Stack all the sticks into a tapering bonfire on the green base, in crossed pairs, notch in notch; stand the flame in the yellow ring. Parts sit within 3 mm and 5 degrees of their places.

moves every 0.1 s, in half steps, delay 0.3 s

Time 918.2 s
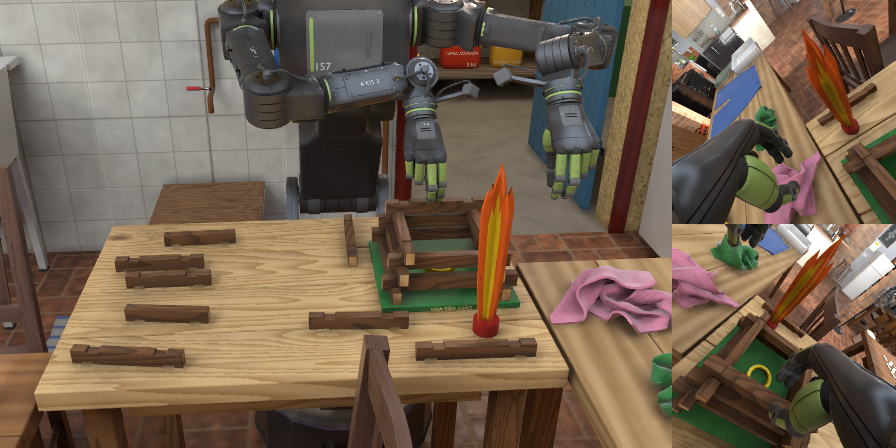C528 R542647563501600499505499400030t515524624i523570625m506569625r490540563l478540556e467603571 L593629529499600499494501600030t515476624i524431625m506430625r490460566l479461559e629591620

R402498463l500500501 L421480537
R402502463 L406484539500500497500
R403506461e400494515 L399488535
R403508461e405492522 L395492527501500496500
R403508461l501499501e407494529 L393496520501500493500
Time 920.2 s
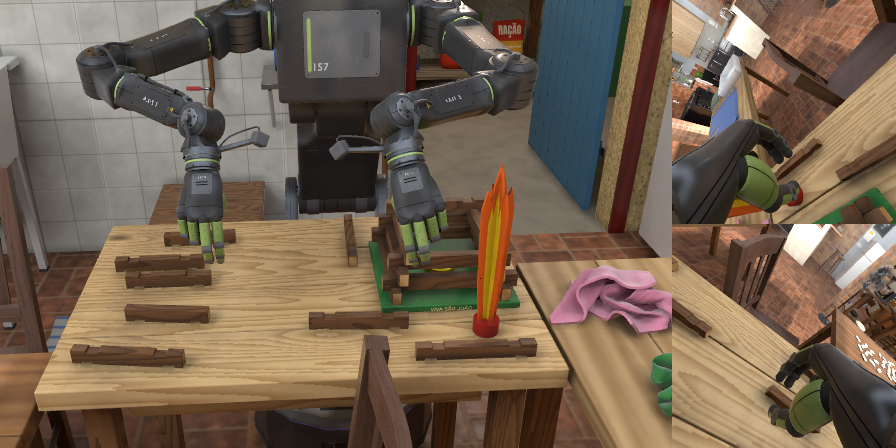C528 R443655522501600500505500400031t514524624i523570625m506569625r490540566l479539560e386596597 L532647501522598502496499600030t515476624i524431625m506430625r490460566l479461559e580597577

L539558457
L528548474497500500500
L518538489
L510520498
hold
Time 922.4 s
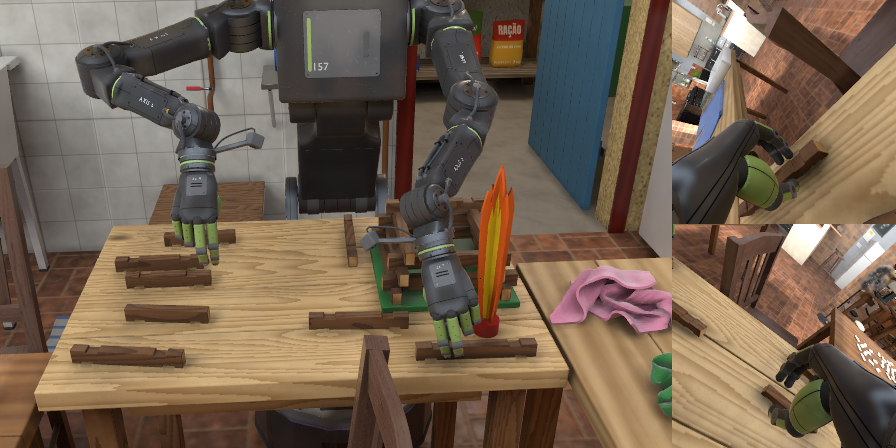C528 R442655521500600500505500400031t514524624i523570625m506569625r490540566l479539560e385596598 L544678485523597501496500600024t515472624i524434625m506434625r490460566l479461560e562611577

Lt500497500i500504500m500504500
Lt500501500i500504500m500504500
L502494504t501494498i499502499m500502499r500500499l500500499
L502480504t501487496i499504498m500504498r500500497l501500497
L499462501t502481494i499505498m500505497
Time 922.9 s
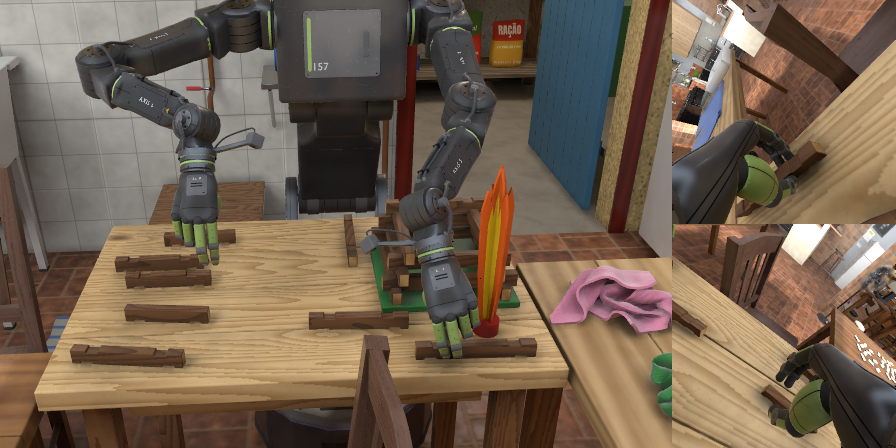C528 R442655521500600500505500400031t514524624i523570625m506569625r490540566l479539560e385596598 L544679485523597501496500600017t515469624i524438625m506438625r490460566l478461560e561611577

L479444497t502484495r500500497
L450432493i499507498m499508497r500500497l501500497
L426428493t501486496i498508498
L416432500500498500500r500500497
L411438512r500500497l500500498e433462497
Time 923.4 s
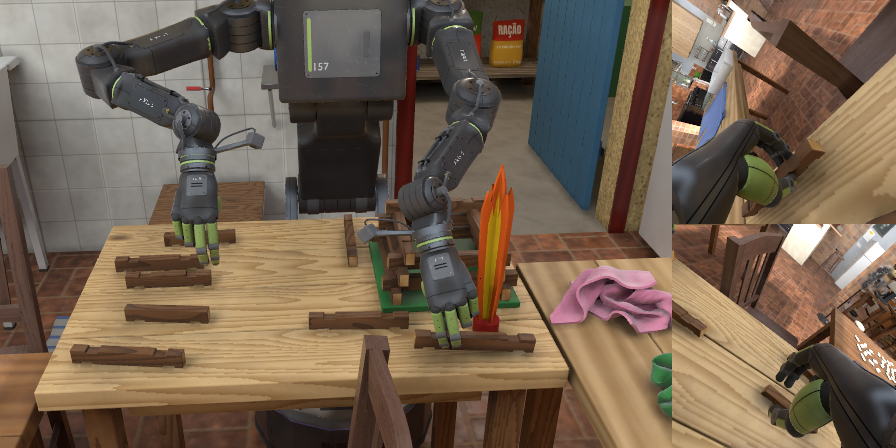C528 R442655521500600500505500400031t514524624i523570625m506569625r490540566l479539560e385596598 L542672484523597501496500600014t515466623i524438625m507438625r490460564l479461557e563608576

L414444525
L420450544499500499500r500499497l500500498
L430456563
L455466578
L478472590r500499498l500499499
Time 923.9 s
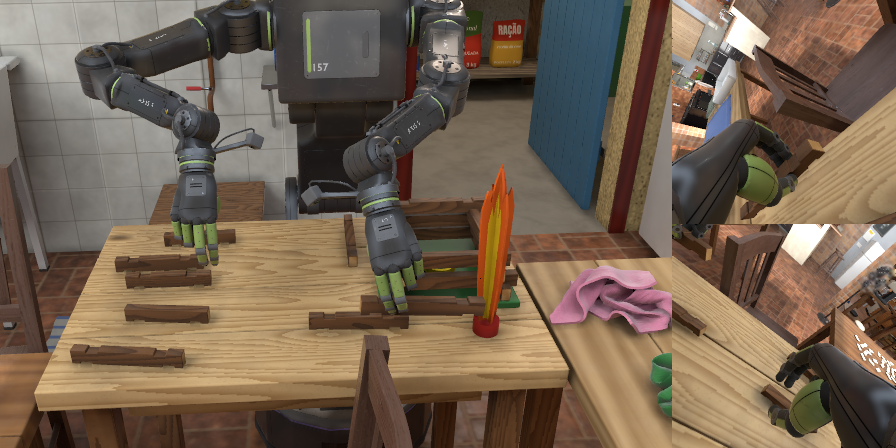C528 R442656521500600500505500400031t514524624i523570625m506569625r490540566l479539560e385596598 L519655485523597502495500600013t515467624i523439625m506439625r490460559l479461554e548599574

L508478599e574498499
L534480600501498501500e584494502
L557480592r499498499l500499499
L573480584
L585480573
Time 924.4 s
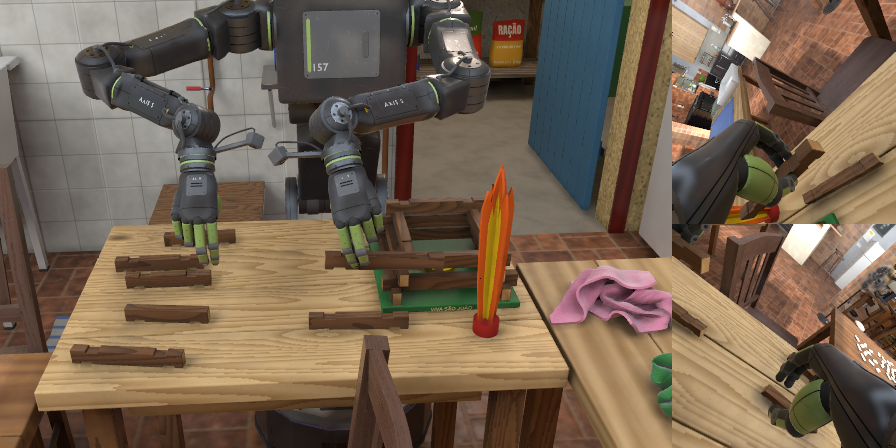C528 R442655521501600500505500400031t514524624i523570625m506569625r490540566l479539560e385596598 L508646506524597500495501600013t515467624i523439625m506439625r490459557l479460552e560597573

L593482561
L589496545e585494534
L578514530
L552526517
L526534507
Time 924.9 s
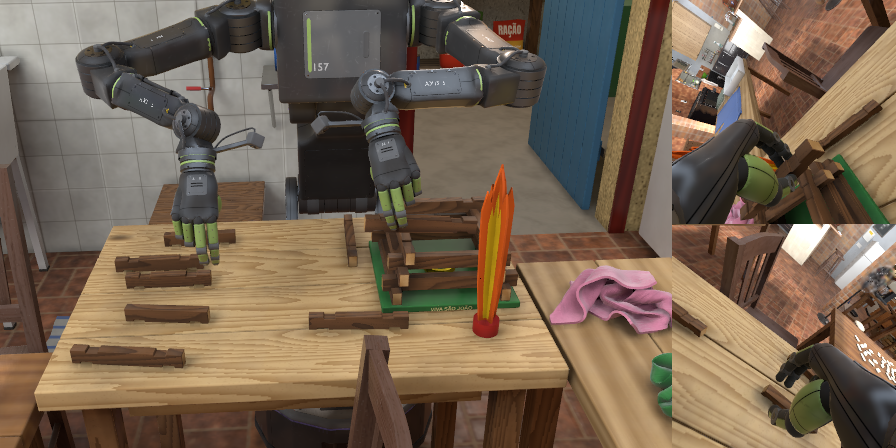C528 R442655521501600500505500400031t514524624i523570625m506569625r490540566l479539560e385596598 L526641527523597500495501600013t515467624i523439625m506439625r490457556l478459551e586597579

L510524504
L503508503501500499500t500486495i500508497l500499500
hold
hold
hold
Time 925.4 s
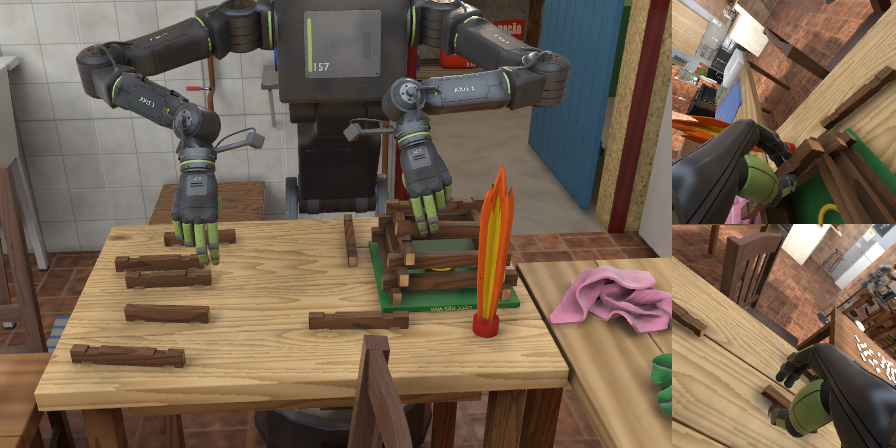C528 R442655521500600500505500400031t514524624i523570625m506569625r490540566l479539560e385596598 L538648531523597501495500600013t515467624i523439625m506439625r490457556l478459551e597599585

Lt501485495i499506498
hold
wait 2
L501500501500498497500
L499510499501494487500
L494516497499494483500
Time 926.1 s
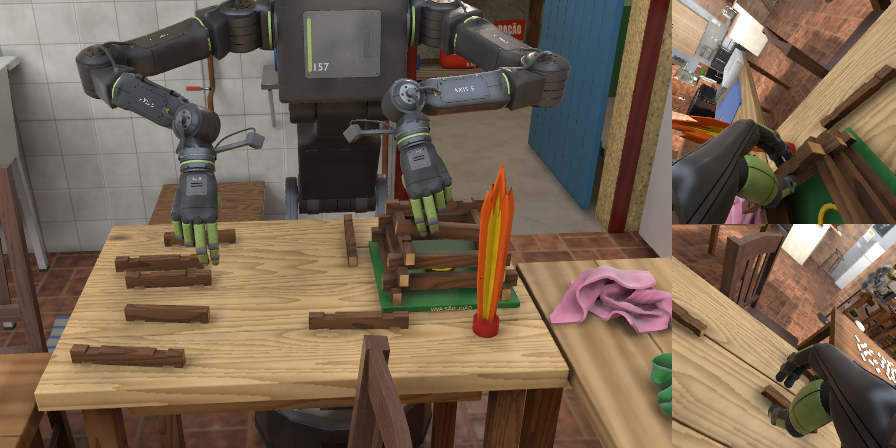C528 R442655521500600500505500400031t514524624i523570625m506569625r490540566l479539560e385596598 L538648531524597502495500600013t514467624i524440625m506439625r490457556l478458551e597599585

L494516500499496489500
L500514503
L503512503
L504508504
hold
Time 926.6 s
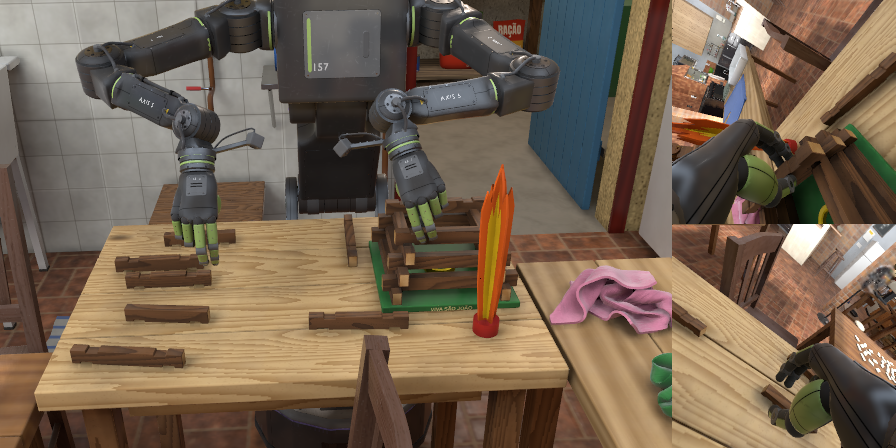C528 R442655521500600500505500400031t514524624i523570625m506569625r490540566l479539560e385596598 L537651530532595503491500600013t514467624i524440625m506439625r490457556l478458551e592600582

L501500501
Lt502485495m500508496
hold
Lt501491498i499504499m500505498
L501500501t500498500i500501500m500501500
Lt500502500i500498500m500498500
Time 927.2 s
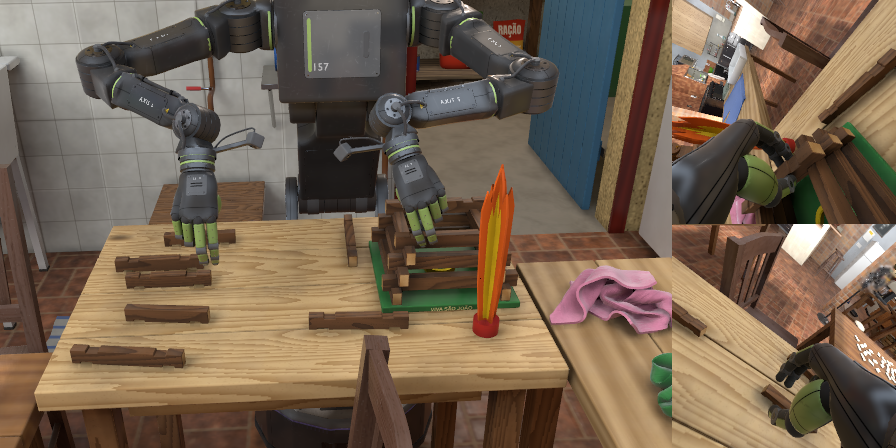C528 R442655521500600500505500400031t514524624i523570625m506569625r490540566l479539560e385596598 L538653530532595503491500600013t514467624i524440625m506439625r490457556l478458551e591601582

Lt500503500i500496500m500496500
Lt500506500i500493500m499492500r500501501l500501501
Lt501507500i500493500m500493500r500501502l500500503
R497498497 L503488503t501504500r500502506l500501504
R488500484 L503468503t501502500r500501504l501502506
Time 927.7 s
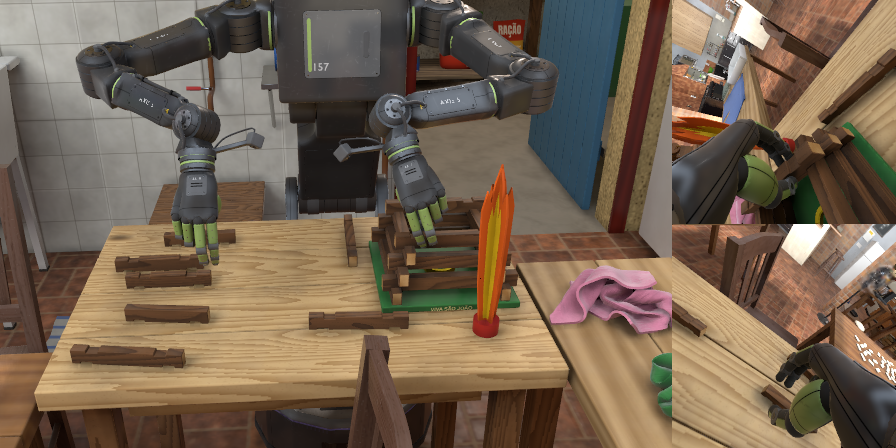C528 R442655521500600500505500400031t514524624i523570625m506569625r490540566l479539560e385596598 L538653530532595503491500600019t514470624i524437625m506436625r490457556l478458551e591601582

R473502465499502501500 L512456511500500503500r501503504
R457508446499506501500 L534458531499500507500r500501505l501501502
R445516432500510500500 L562462545499500510500l501500502
R442522424500512500500 L579462547499502513500e590478559
R441528423499512501500 L587460541499502516500
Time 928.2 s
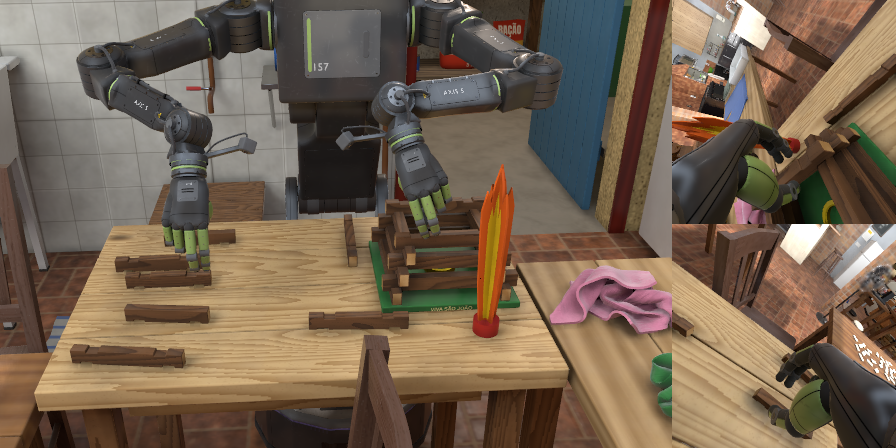C528 R438656515500600500504500400031t514524624i523570625m506569625r490540566l479539560e386596597 L539647532531595503491500600031t515476624i524431625m506430625r490460562l478461557e593599582

R438534423499510501500 L594458530501500517500r500500501l500500501
R441534428499510501500 L596460516501500517500
R448532435499508501500 L595462499500502518500
R457526446497506503500 L595468483500502518500
R468516461 L590474468499500516500
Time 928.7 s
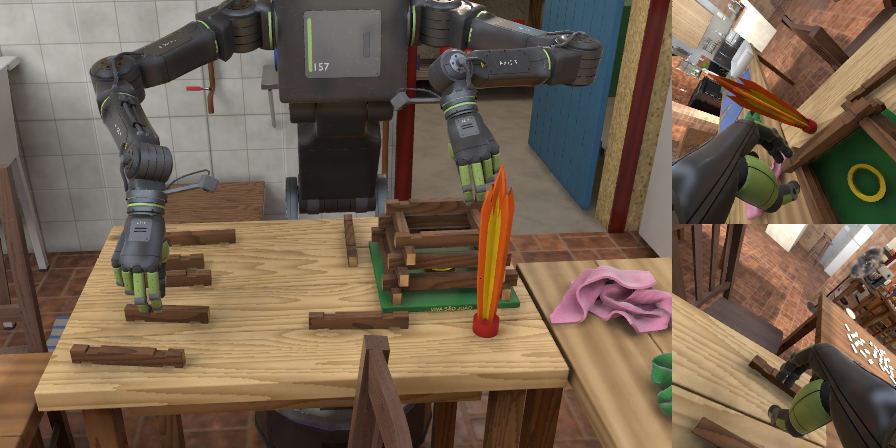C528 R421664495500600501494501400031t514524624i523570625m506569625r490540566l479539560e394600590 L561636542518598501492500600031t515476624i524431625m506430625r490460566l479460559e616594600

R479506476 L583478459499500516500
R490500491 L570486458499500513500
L555490463498500509500
R500498503 L540494477499500504500e500496500
L526496489e501492501
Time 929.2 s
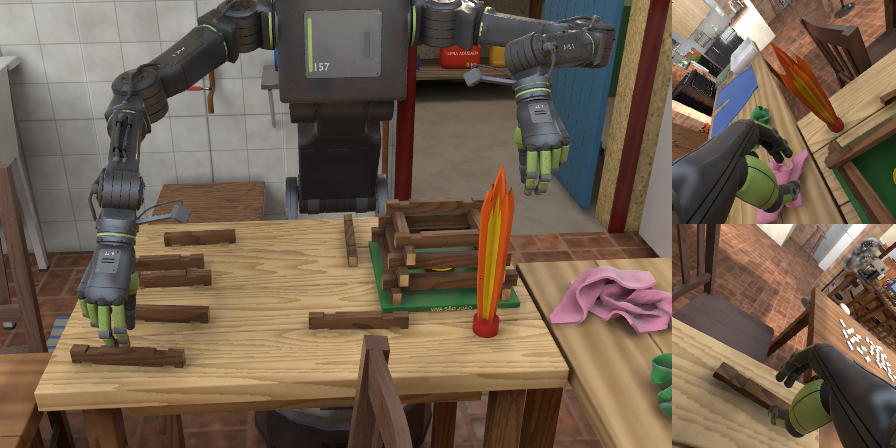C528 R412669483499600501490500400031t514524624i523570625m506569625r490540566l479539560e406604581 L585629534502600500493500600031t515476624i524431625m506430625r490460566l478460559e629590619

L511498497
L503498500
hold
hold
hold
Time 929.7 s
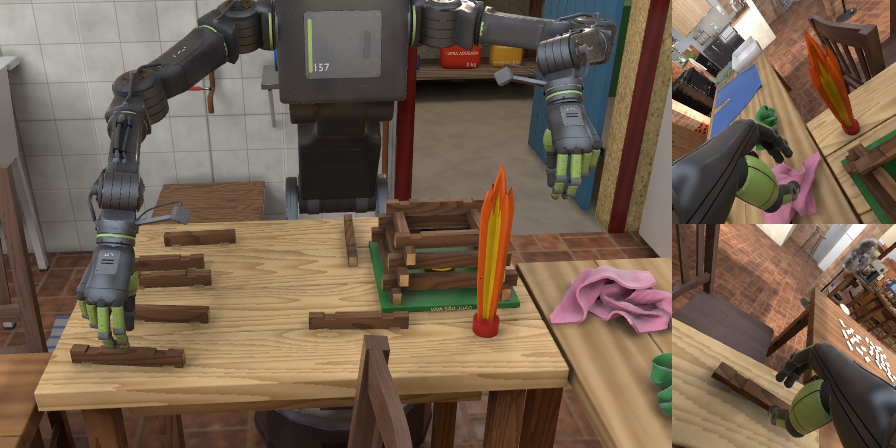C528 R412670483499600500490500400031t514524624i523570625m506569625r490540566l479539560e406604581 L593628529499600500493500600031t515476624i524431625m506430625r490460566l478460559e629589620

hold
R499498501 L496498504
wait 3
R499516504
R499534507
R500540506
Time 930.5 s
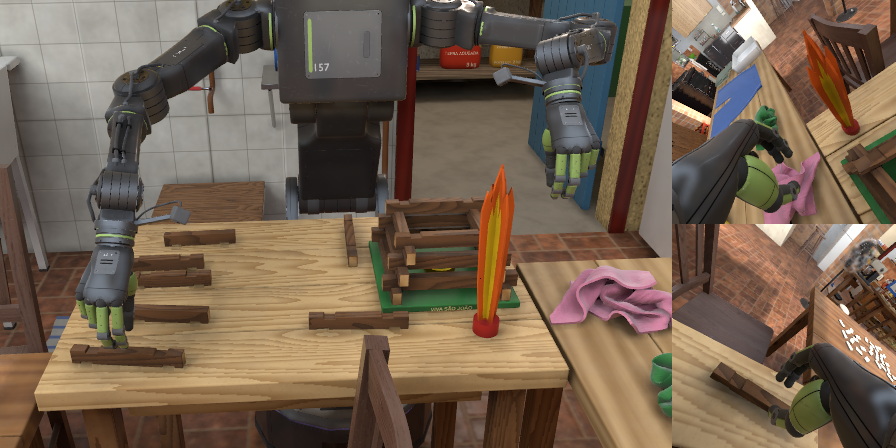C528 R412670483499600500490500400031t514524624i523570625m506569625r490540566l479539560e406604581 L593628529499600500493500600031t515476624i524431625m506430625r490460566l478460559e629589620

R500534503t501505500i500494500m500494500 L499498501
R500526503t501504500i500495500m500497500
R499514504t501505499i500497499m500498499r500500499l500500499
R500504503t500503500i500496500m500496500r499500500l500501500
Ri500496500r499500500l500501500
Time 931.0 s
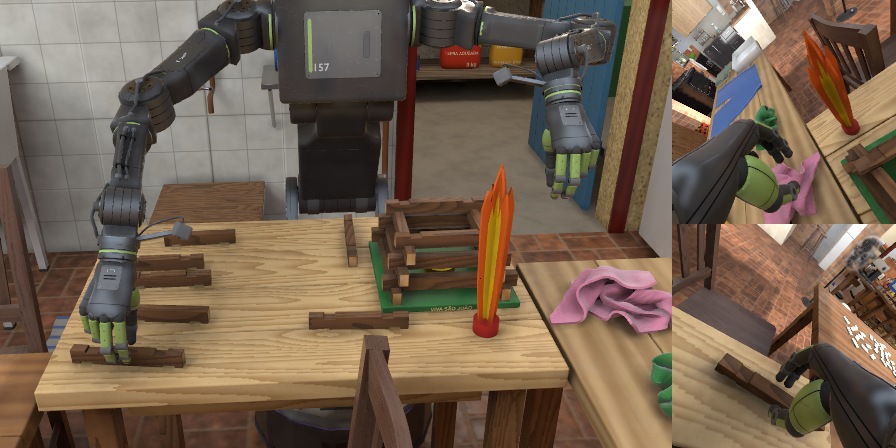C528 R412678483499600500490500400029t515525624i523569625m506568625r490540566l479539560e409609581 L593628529499600500493500600031t515476624i524431625m506430625r490460566l478460559e629589620

R500498503r500500501l500500501
Rt500503501i500495500m500495500e507494495
hold
R500494503t500501500i500499500m500499500
R500480503t501507497i500498498m500498498r500500498l500500499
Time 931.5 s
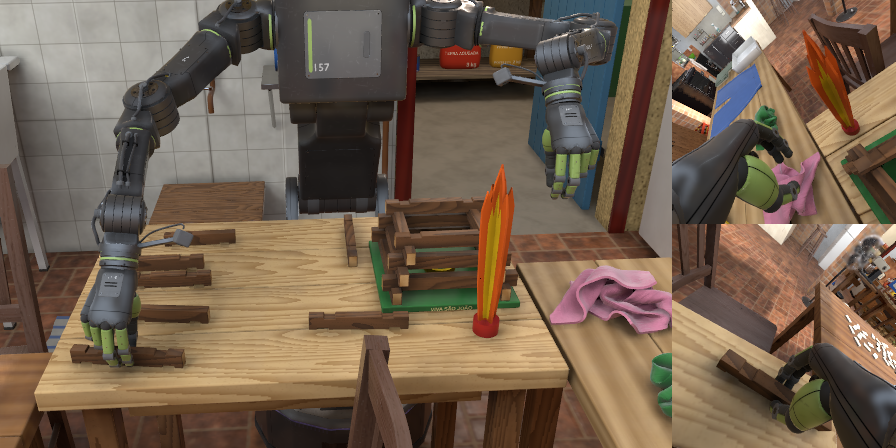C528 R412680483499600500490500400017t515530624i523562625m506562625r490540566l479540560e411610580 L593628529499600500493500600031t515476624i524431625m506430625r490460566l478460559e629589620

R504462504500500497500t501514495i499495498m500495497r500500497l501500497
R529450507500490497500t502517494i499493497m500493496
R557446511500480500500t501515495i499492498r500500497
R580448515500472500500m499492497r500500497l501500497
R590450519500468500500
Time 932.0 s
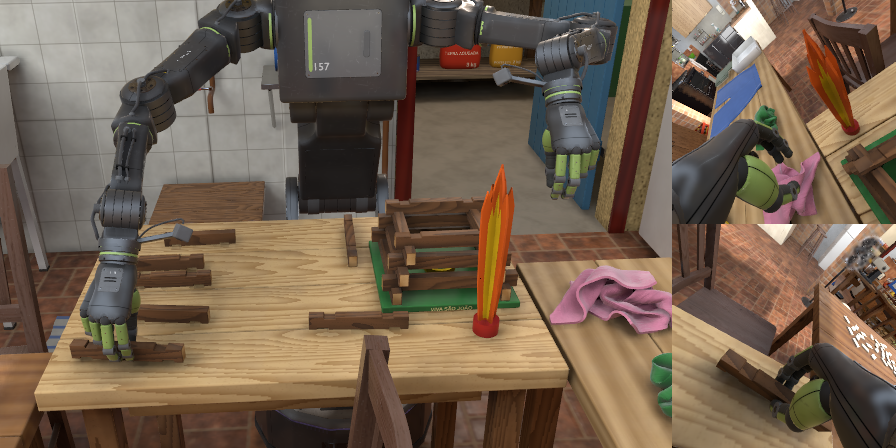C528 R412676483499600500490500400014t515531624i524560625m506560625r490540565l479539559e409607581 L593629529499600500493500600031t515476624i524431625m506430625r490460566l478460559e629589620

R595456523500466500500r500500497e497480497
R593458525501466499500i498492497r500500497l500500498e503478494
R592460529501466499500
R594460533501464499500m500493497r500501497l500500498
R594462536500464497500
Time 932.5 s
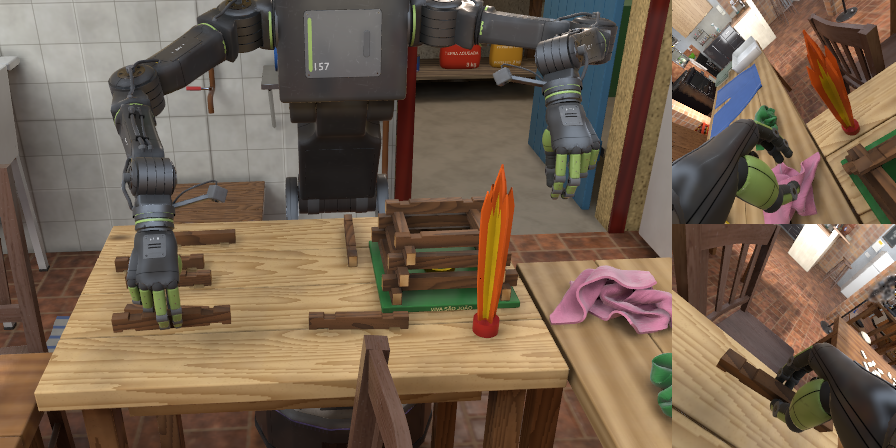C528 R433664487499600500516500401013t515532624i524560625m506560625r490540561l479539555e404601582 L593629529499600500493500600031t515476624i524431625m506430625r490460566l478460559e629589620

R591464539500464500500
R592466542500464500500t501515495r499501499l500501499
R592466545501462499500e520490486
R588470546501464499500e522486485
R586470548501464499500r500501499l500501499
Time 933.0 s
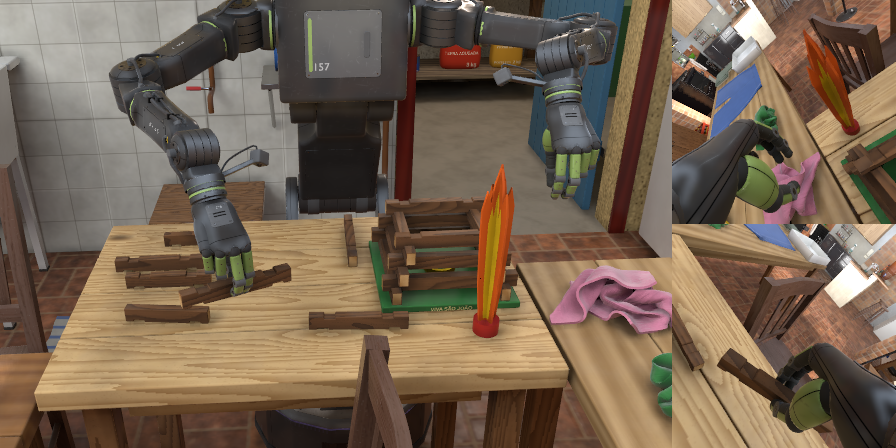C528 R459654495499600500548500412013t515532624i523560625m506560625r490541558l479539553e406598580 L593628529499600500493500600031t515476624i524431625m506430625r490460566l478460559e629589620

R586472550501464499500
R585472552500464500500
R582476555499464499500
R581478556501464499500
R578482559501464499500 L497498503
